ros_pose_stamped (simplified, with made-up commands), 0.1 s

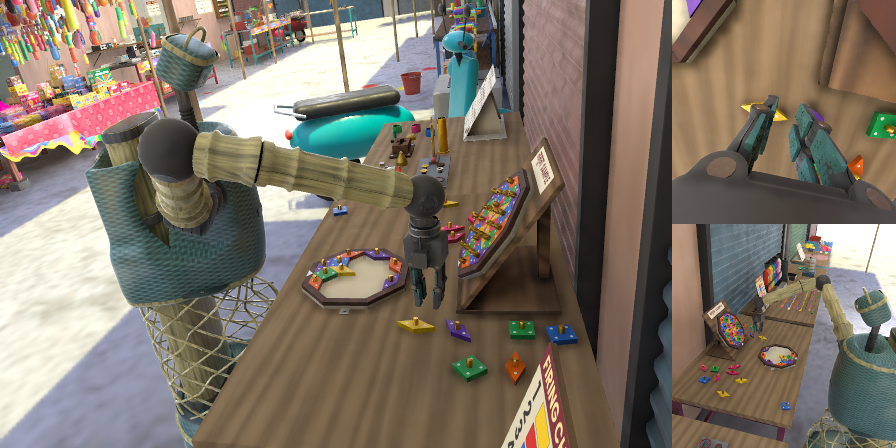R 679 -570 77, -2 1 -100, 92 -38 -2, 26. Base. Camera 621 -1534 707, -11 91 -41, 99 5 -15
pose: {position: {x: 0.6789, y: -0.5701, z: 0.0771}, orientation: {x: -0.832, y: -0.555, z: 0.005, w: 0.010}}
gripper: {position: 0.0262}
base: {forward: 0.0000, left: 0.0000, turn_left: 0.000}

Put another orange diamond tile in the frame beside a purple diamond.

pose: {position: {x: 0.7073, y: -0.6121, z: 0.0764}, orientation: {x: -0.824, y: -0.566, z: 0.005, w: 0.006}}
base: {forward: 0.0001, left: 0.0000, turn_left: 0.000}
